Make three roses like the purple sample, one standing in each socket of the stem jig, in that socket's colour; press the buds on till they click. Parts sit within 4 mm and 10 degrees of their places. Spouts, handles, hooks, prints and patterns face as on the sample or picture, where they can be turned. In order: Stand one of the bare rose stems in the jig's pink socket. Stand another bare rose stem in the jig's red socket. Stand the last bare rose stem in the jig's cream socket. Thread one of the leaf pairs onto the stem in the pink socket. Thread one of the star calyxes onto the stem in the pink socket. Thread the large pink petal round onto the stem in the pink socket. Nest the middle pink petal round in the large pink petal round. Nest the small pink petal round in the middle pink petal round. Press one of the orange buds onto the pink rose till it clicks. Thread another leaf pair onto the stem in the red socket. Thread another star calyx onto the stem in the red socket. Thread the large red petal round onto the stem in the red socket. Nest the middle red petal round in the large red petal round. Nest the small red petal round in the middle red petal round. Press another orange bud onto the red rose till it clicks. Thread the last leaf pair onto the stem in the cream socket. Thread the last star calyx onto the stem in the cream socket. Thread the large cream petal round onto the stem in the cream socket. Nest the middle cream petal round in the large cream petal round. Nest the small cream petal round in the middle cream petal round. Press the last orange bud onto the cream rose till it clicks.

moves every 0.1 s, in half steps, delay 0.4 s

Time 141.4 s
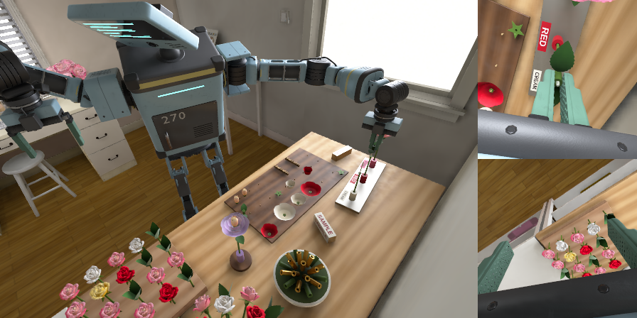C539 R367589384499600500593501537110e308542433 L615647435500600500577500436009e572594499

L500510500
L499510498
L499512498
L500512500
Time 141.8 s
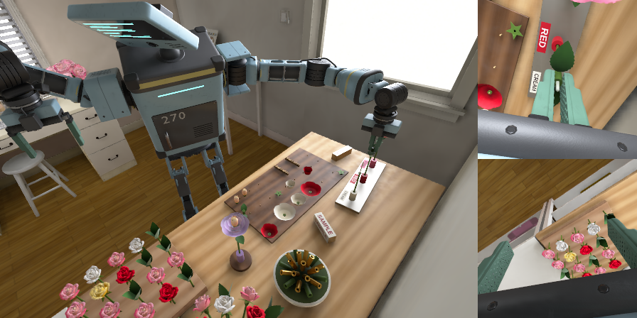C539 R367589384499600500593501537110e308542433 L615649435500600500577500436009e572594499

L500510500
L500510500
hold
hold
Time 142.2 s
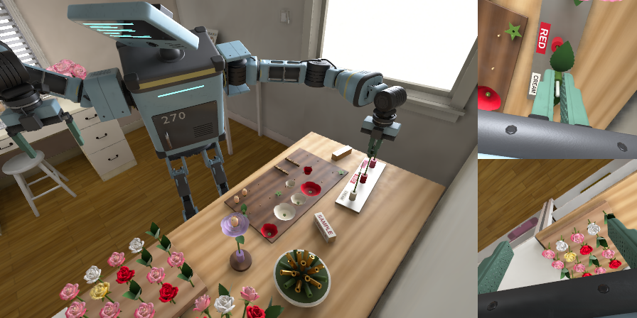C539 R367589384499600500593501537110e308542433 L615652435500600500577500436009e572595499

hold
L500500500500500500510
hold
hold
